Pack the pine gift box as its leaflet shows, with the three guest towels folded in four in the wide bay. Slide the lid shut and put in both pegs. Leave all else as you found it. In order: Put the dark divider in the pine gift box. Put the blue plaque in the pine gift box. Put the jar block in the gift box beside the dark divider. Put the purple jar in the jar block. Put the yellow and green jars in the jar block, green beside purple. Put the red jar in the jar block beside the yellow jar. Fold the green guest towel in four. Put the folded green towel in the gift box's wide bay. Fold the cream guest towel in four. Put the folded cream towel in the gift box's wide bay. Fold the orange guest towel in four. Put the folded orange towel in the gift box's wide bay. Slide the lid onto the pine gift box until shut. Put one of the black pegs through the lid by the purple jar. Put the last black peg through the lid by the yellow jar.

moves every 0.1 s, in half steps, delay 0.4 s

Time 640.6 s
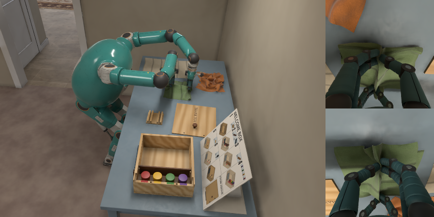C540 R522766636502600502513498599000t500494642i512508644m488509645e503709562 L555763628498600502486501401000t500506642i512492644m488492645e521699693

R498480500i500489496e498486500 L504480500
R498484500 L504484500
R498492500 L502492498
Ri500489495
R498500500
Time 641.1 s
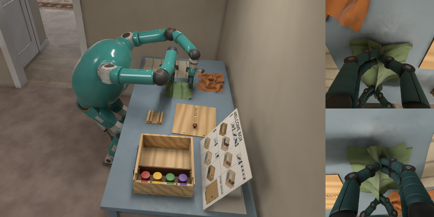C540 R522759636502600502513498599000t500494643i512508644m488509645e503705563 L556756628498600502486501401000t500506642i512492644m488492645e521696692

hold
L502500500
R498494500 L502494500
R498486500 L500486500
R498480502 L500478500
R498476502 L502474500
R498472502 L502470500
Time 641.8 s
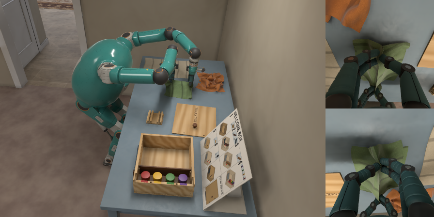C540 R522757636502600502513498599000t500494643i512508644m488509645e503703563 L556754628498600502486501401000t500506642i512492644m488492645e520694691

R498466500 L502466500
R496462500 L502462500
R498460502 L502458500
R498458502 L502456502
R496458504 L502458504
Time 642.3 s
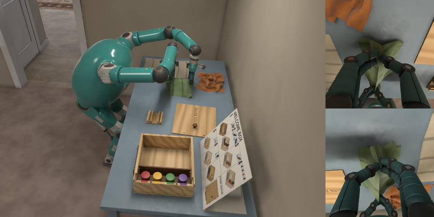C540 R522751636502600502513498599000t500494643i512508644m488509645e502700563 L556748628498600502486501401000t500506642i512492644m488492645e519692691

R496458506 L500458506
R497458508 L501458510
R495460510500498500500 L503460514500498500500
R495460512500496500500 L501460518500496500500
R495460516500496500500e493470517 L502462522500496500500
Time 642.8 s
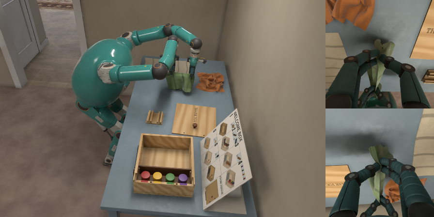C540 R522740636502600502513498599000t500494643i512508644m488509645e501695565 L556737628498600502486501401000t500506642i512492644m488492645e518687690

R495460518500496500500e490460521 L500462524500496500500e491476513
R496460520500496500500e488456523 L500462524500496500500
R494462521500496500500e490464523 L500464526500496500500
R494464521500496500500 L500466526500496500500
R496466520500496500500 L502468526502496500500
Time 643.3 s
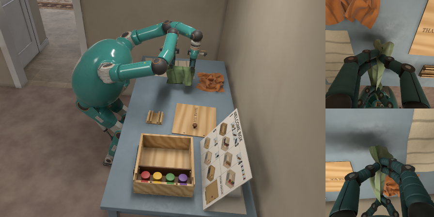C540 R522729639502600502511498599000t500494643i512508644m488509645e500689569 L556726632498600502488501401000t500506642i512492644m488492645e516682692

R495468518500496500500 L502468522
R495470516500496500500 L502472520500496500500
R495474514 L501476518
R495478514500498502500 L501480518
R495482510 L501484514500498500500
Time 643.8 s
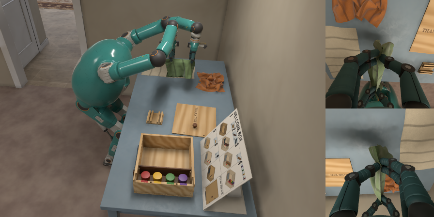C540 R521719644502600502508498600000t500494643i512508644m488509645e498681575 L555716639498600502491501400000t500506642i512492644m488492645e514677696

R495486508500498500500 L503488510
hold
R498498502500498500500 L502498502
hold
hold
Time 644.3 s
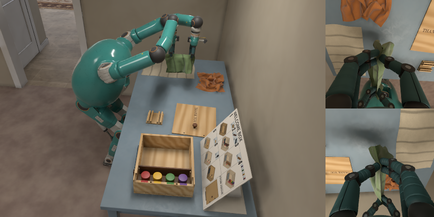C540 R520712648501600502506498600000t500494643i512508644m488509645e497678579 L555710644498600501493501400000t500506642i512492644m488492645e512674699

hold
hold
hold
hold
hold
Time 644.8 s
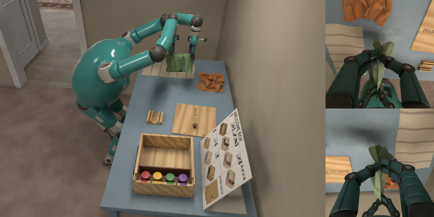C540 R520711648502600502505498600000t500494643i512508644m488509645e497677580 L555709644497600501493501400000t500506642i512492644m488492645e512674699

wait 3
B500498500
B500496500
B500494500
B500492500
B500489500
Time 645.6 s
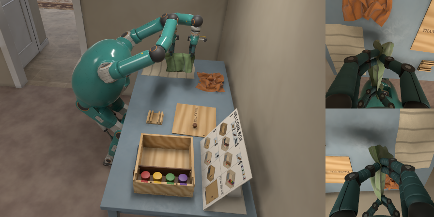C540 R520711648502600502505498600000t500494643i512508644m488509645e497677580 L555709644497600501493501400000t500506642i512492644m488492645e512674699

B500487500
B500485501
B500484501
B500482500
B500480500
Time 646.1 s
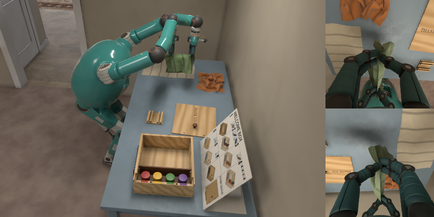C540 R520711645502600502505498600000t500494643i512508644m488509645e497677577 L554709641497600501493501400000t500506642i512492644m488492645e512674695

B500478501
B500476501
B500474500
B500472500
B500471501
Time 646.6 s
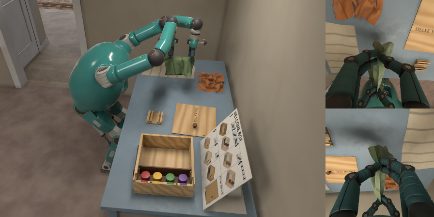C540 R519711636502600502505498600000t500494643i512508644m488509645e495677567 L553709632497600501493501400000t500506642i512492644m488492645e510674686

B500470501
B500468501
B500466500
B500466500
B500465501
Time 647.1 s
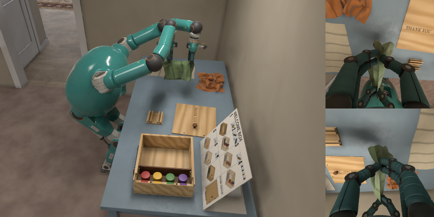C540 R516711621502600502505498600000t500494643i512508644m488509645e494677553 L551709618497600501494501400000t500506642i512492644m488492645e508674672

B500464501
B500463501
B500462501
B500461501
B500460501
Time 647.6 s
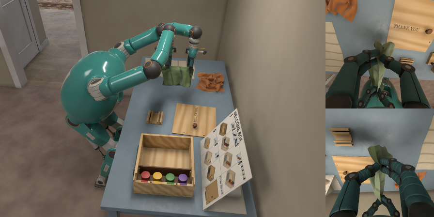C540 R514711604502600502504498600000t500494643i512508644m488509645e491677535 L548709600497600501494501400000t500506642i512492644m488492645e505674654

B500460501
B500460500
B500460500
B500460501
B500460501
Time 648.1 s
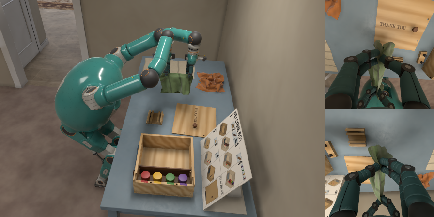C540 R511711583502600502504498600000t500494643i512508644m488509645e489677515 L545709579497600501494501400000t500506642i512492644m488492645e502674634

B501460501
B501460501
B500460501
B500461501
B500462501
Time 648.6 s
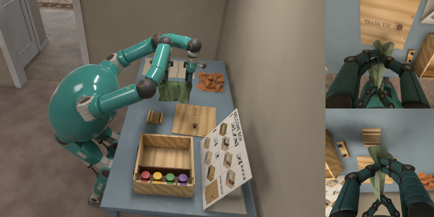C540 R509711564502600502504498600000t500494643i512508644m488509645e486677493 L543709560497600501495501400000t500506642i512492644m488492645e499674612

L504502502 B500463501
B500463500
B500464500
B500465501
B500467501
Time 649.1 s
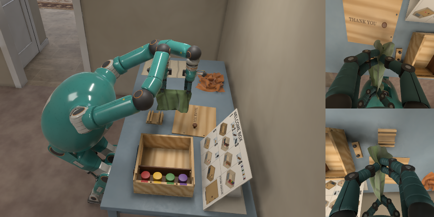C540 R506711540502600502503498600000t500494643i512508644m488509645e484677472 L540709537497600501495501400000t500506642i512492644m488492645e497674591

B500468501
B500469501
B500471500
B500472500
B500473501
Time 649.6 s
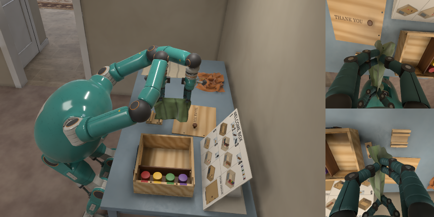C540 R503711521502600502503498600000t500494643i512508644m488509645e481677453 L538709518497600501495501400000t500506642i512492644m488492645e494674572

B500475501
B500478500
B500479500
B500481501
B500483501
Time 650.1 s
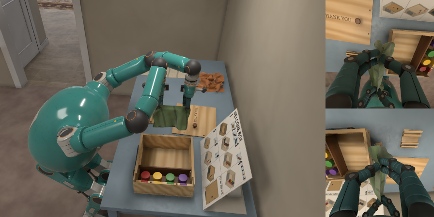C540 R501711506502600502503498600000t500494643i512508644m488509645e480677437 L536709502497600501495501400000t500506642i512492644m488492645e492674556

B500485500
B500487500
B500489500
B500491500
B500493500
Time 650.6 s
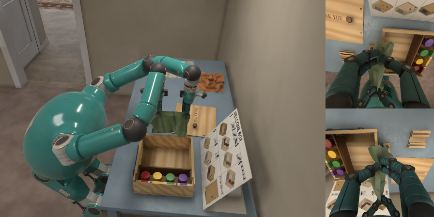C540 R500711495502600502503498600000t500494643i512508644m488509645e478677426 L534709492497600501496501400000t500506642i512492644m488492645e491674546

B500496500
B500498500
hold
hold
hold
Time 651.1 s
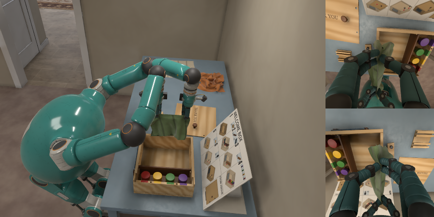C540 R499711489502600502503498600000t500494643i512508644m488509645e478677421 L534709486497600501496501400000t500506642i512492644m488492645e490674540

R500500500 L500500500
hold
hold
hold
hold
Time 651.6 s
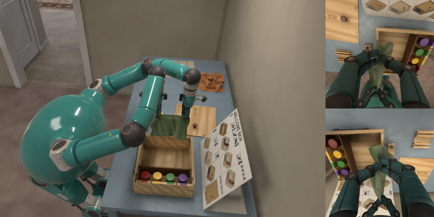C540 R499711489502600502503498600000t500494643i512508644m488509645e478677420 L534709486497600501496501400000t500506642i512492644m488492645e490674539

hold
hold
hold
hold
R499502508 L503504508
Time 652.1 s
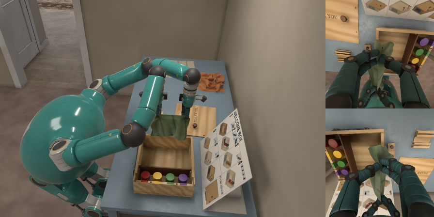C540 R499711489501600502503498600000t500494643i512508644m488509645e478677420 L533709486497600501496501400000t500506642i512492644m488492645e490674539

R499504516 L501506516
R500506522 L502506522
R500508526498502500500 L502508526498502500500
R500510530 L502508530
R499510534 L503510534
R499510538 L501510538498500500500
R499512542498500500500 L501512540
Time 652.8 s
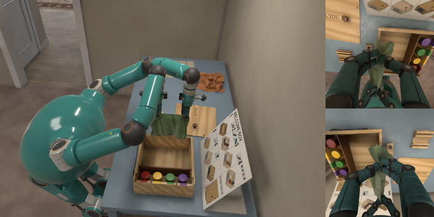C540 R499712492501600502503498600000t500494643i512508644m488509645e478677423 L533709488498600501496501400000t500506642i512492644m488492645e490674543

R499516542 L501516542
R499520538498500498500 L501520540498502502500
R500528528 L502528528
R499534518e503508512 L501536516
R500540506 L500540504
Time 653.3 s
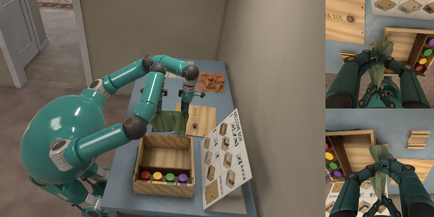C540 R500715501501600500504499600000t500494643i512508644m488509645e478678432 L534712498498600500495499400000t500506642i512492644m488492645e490675553

R500538496500500500500 L500538496
R499534486 L501532488
R499528482t500515492 L501526482
R498522476 L498520474
R498518472 L498518472
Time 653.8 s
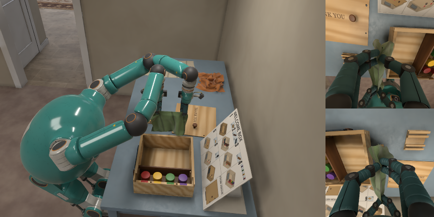C540 R500722507502600499504501600000t500494643i512508644m488509645e479681437 L534720504497600499494499400000t500506642i512492644m488492645e490679561

R498514470 L497516468e504498478
R497514468 L499514468
R497514468 L499512468
R497514468 L499514468
R497514468 L497514466
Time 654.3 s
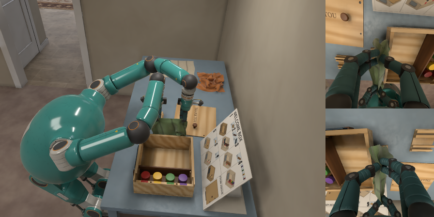C540 R499730502502600499504500600000t500494643i512508644m488509645e481685431 L533726498497600499494499400000t500506642i512492644m488492645e492682558

R497512468 L497514468
R497512468e497502466 L499514468
R499514466 L499514468
R499516468 L499514468
R498516470 L498516470
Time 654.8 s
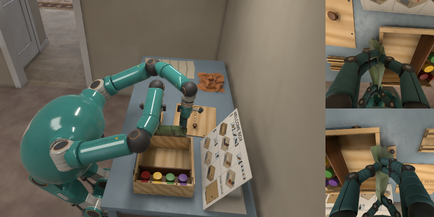C540 R499734493501600500504500600000t500494643i512508644m488509645e482687421 L533730489497600499494499400000t500506642i512492644m488492645e493682551

R498516472 L498516474
R498518476 L498516476
R498518478 L500518478
R498518478 L500520478
R498520480 L498520480
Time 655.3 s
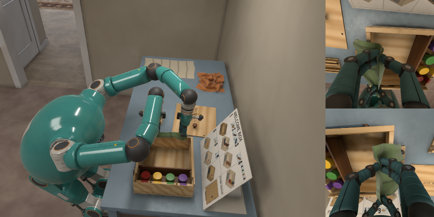C540 R498737484502600500504500600000t500494643i512508644m488509645e482689412 L532734481497600499494499400000t500506642i512492644m488492645e495684544

R499522482 L498522480
R499522482 L499522482
R498522480 L501520482
R498520480 L500520480
R498522480 L498522480
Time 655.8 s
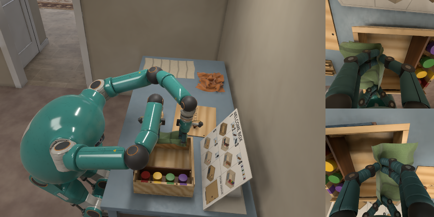C540 R498742478501600500504500600000t500494643i512508644m488509645e481693406 L532739475497600499494499400000t500506642i512492644m488492645e496687539

R498522480e494504480 L499522482
R498520480 L501522482
R499520482 L499520482
R499524482 L499522482
R499522484 L499522484
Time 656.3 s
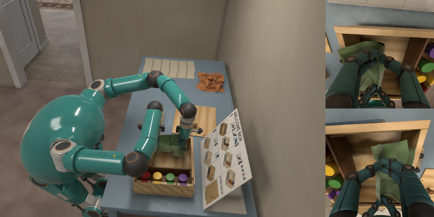C540 R497748473501600500504500600000t500494643i512508644m488509645e481696400 L532745469497600499494499400000t500506642i512492644m488492645e497690535

R499520486 L499520484
R499518486 L499518486
R499518486 L501518488
R499518488 L501518488
R499518490 L499518488
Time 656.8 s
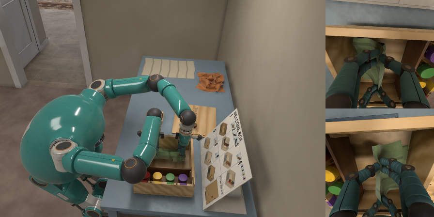C540 R497754468501600500504500600000t500494643i512508644m488509645e480698395 L531751464497600499494499400000t500506642i512492644m488492645e497693531

R499518490 L499520490
R499520488 L499520490
R499520488 L499520488
R499520488 L499518488
R499520488 L499518490
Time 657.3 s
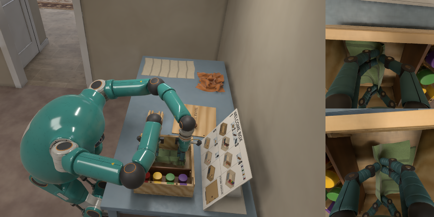C540 R497759464501600500504500600000t500494643i512508644m488509645e479701392 L531756461497600499494499400000t500506642i512492644m488492645e498696527

R499518490 L499518490
R499516492 L501518490
R499514492 L501514492
L500508496
hold
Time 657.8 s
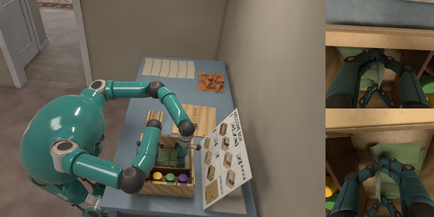C540 R497765461501600500504500600000t500494643i512508644m488509645e478704389 L531762458497600499494499400000t500506642i512492644m488492645e498699524

R500502500
hold
Li500511496
R500502502t500508496i500494498m500493497 L500502502t500494497i500506498m500506497
R500502506t500495501i500505501m500504500 L500502506t500506501i500495501m500496500
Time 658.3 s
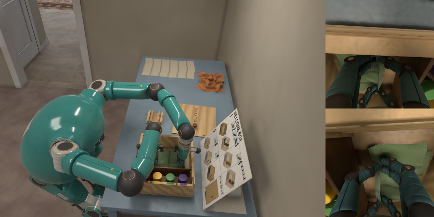C540 R497767460501600500504500600000t500494643i512508644m488509645e477706387 L531764456497600499494499400000t500506642i512492644m488492645e498701523

R500500506t500485502i500512502m500511501 L500502506t500515503i500488502m500488501
R502500506t500484503i500514502m500512501 L500502506t500516504i500486502m500487502
R502500506t500487502 L500500506t500515503m500489502
R500498506t500495501i500505501 L500498506t500510502i500495501m500495501
R500488504i500501500 L500490504i500499500e496486504
R500478502e500484502 L500478500
R500472500e496480502 L500472500t500499500i500501500m500501500
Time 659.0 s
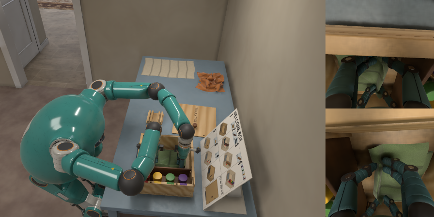C540 R497768461501600500504500600017t500483645i512517646m488516646e478706388 L531765457497600499494499400017t500517644i512483646m488484646e498701524

R500472500e496480500 L500470500t500493498i500503499m500503499
R500472500 L500472502t500496499i500501500m500501500
R500470500i500501500 L500470502i500501500m500501500
R500466504 L500466504
R499460508t500498500i500502500m500502500 L500460506t500501500i500498500m500498500
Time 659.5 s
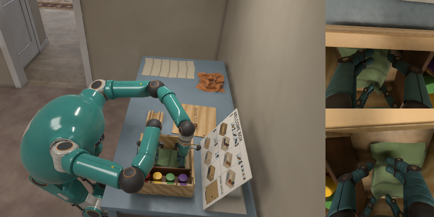C540 R497763462502600500504500600026t500477646i512521647m488521646e478703389 L531760458497600499494499400031t500527646i512479647m488479647e497697524

R501450512 L501450512t500502500i500497500m500497500
R501440516t500497500i500502500m500503500 L501442516t500503500i500496500m500496500
R499436518i500502500 L501436518
R499436518t500498500i500503500m500502500 L501436518t500503500i500497500m500497500
R501438518i500502500e498464524 L503436516
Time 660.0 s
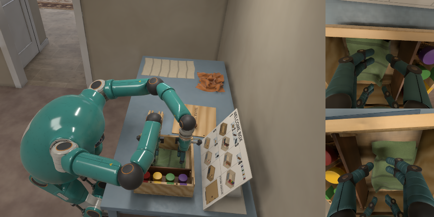C540 R497755462502600500504500600027t500477646i512522647m488522646e477699390 L531751459497600499494499400025t500523645i512480646m488480646e496693525

R501442516t500498500i500502500m500502500e496464520 L501442514i500498500m500498500
R501454512t500499500 L501454512
R501468510 L501468510m500499500
R500484504 L500484504
hold
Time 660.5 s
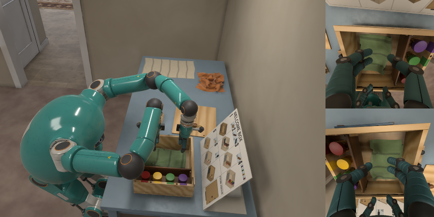C540 R497738467502600500504500600034t500474646i512525647m488525647e477690396 L532734464497600499494498400034t500526645i512475647m488476647e494686527

R500500500
hold
R500502502500502500500 L500500502
R500502502500504500500 L503500510500504498500
R498500502500508500500 L504500522500510498500
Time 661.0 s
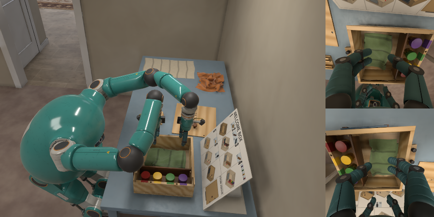C540 R497730469501600499504501600036t500473646i512526647m488526647e477686399 L531727466497600499494499400036t500527645i512474647m488474647e493682528

R498500506500516500500 L505498536500516500500
R499502508500522500500 L506496548500520500500t500501500i500499500m500499500
R497504508500526500500 L507496560500524498500
R497502510502530500500 L510496569500528498500
R497502512502530500500 L510494573500532498500
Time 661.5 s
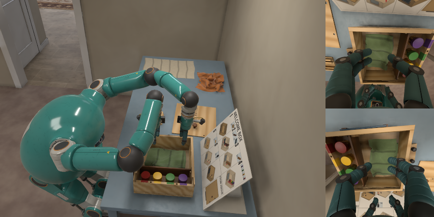C540 R497730469501600499507501600036t500473646i512526647m488526647e477686399 L532727468498600499490499400036t500527645i512474647m488474647e493682530

R497502512500532500500 L508494574500532498500
R497504510500532500500 L504496572502532498500
R495504510502532500500e496488506 L498498568502532500500e489498559
R495504510502532500500 L489500561500532500500e487498559
R497502512500532500500 L480500556500532500500e485502559
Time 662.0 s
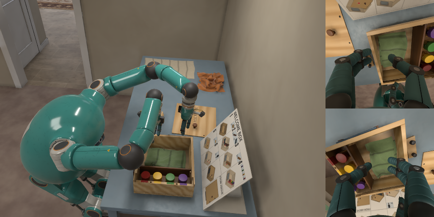C540 R496731472501600500532500595036t500473646i512526647m488526647e477685401 L534726485499600499466499406037t500528645i512473647m488474647e494682546

R497502512500532500500 L472504550500532500500e483502558
R497502512500532498500 L468506547500532500500
R495502510502532498500 L461506543500532500500
R495502510502532500500 L457506542500532500500
R497502510500532500500 L457506542500530502500
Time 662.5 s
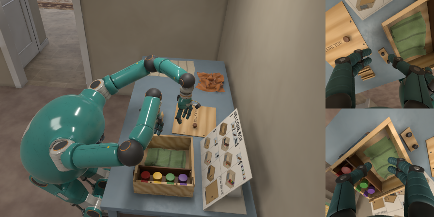C540 R495732475501600500559500580036t500473646i512526647m488526647e477683403 L532725503501600500439500420037t500528645i512473647m488474647e491682563

R497504512500532500500 L459508541500530502500
R497504512502532500500 L459508541500532500500
R497502512502532500500 L457506542500532500500
R495502510500532500500 L457506542500532502500
R497502510500532500500t500499500i500501500m500501500 L459508541500532502500
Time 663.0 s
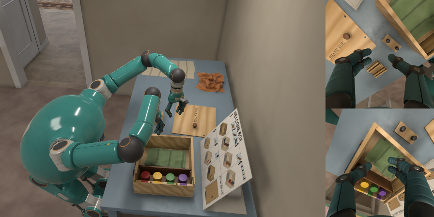C540 R494732478501600500581499559036t500473646i512526647m488526647e477681406 L522727515501600500418501442037t500528645i512473647m488474647e485684578

R497502512502532500500e495486508 L459508541500532500500
R497502512502532500500 L457508542500532500500
R495502510500530498500 L459506541500532502500
R497504510500530500500 L461506539500530502500
R499504510502526500500 L467506535502526500500
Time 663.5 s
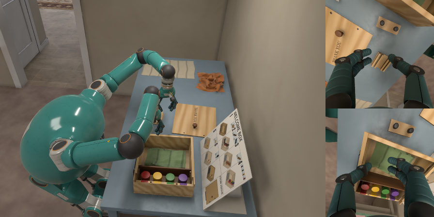C540 R493733481501600500595499531036t500473646i512526647m488526647e477679408 L511729526501600499405501469037t500528645i512473647m488474647e477687592

R499502508502522500500 L470504529502522500500
R498500504500516500500 L478504520500516500500
R498500504500512500500 L485502513500510502500
L493502507
L500500502500502500500
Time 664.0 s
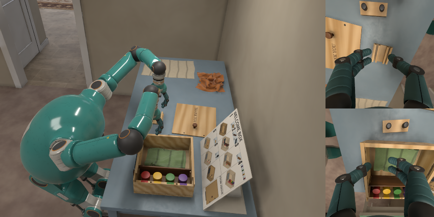C540 R492734484501600501600499503038t500472646i512527647m488527647e476677411 L500731537502600499400502498037t500528645i512473647m488474647e466689603

hold
hold
L500500500
B500501500
B500502500
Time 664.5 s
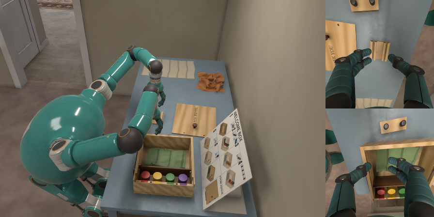C540 R492734485501600501600499494038t500472646i512527647m488527647e476676412 L496732540501600500400501507037t500528645i512473647m488474647e462690606

B500504500
B500507500
B500509500
B500510500
B500511500
B500513500
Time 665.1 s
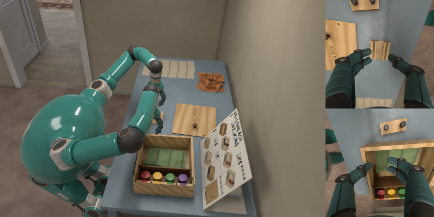C540 R492734486501600501600499494038t500472646i512527647m488527647e476676413 L496732541502600500400502507037t500528645i512473647m488474647e462690606

B500515499
B500517499
B500519500
B500520500
B500521500
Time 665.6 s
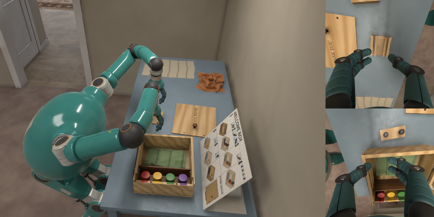C540 R493734493501600501600499494038t500472646i512527647m488527647e477676418 L497732548502600500400502507037t500528645i512473647m488474647e463690612

B499523500
B499525500
B500526499
B500527499
B500529500
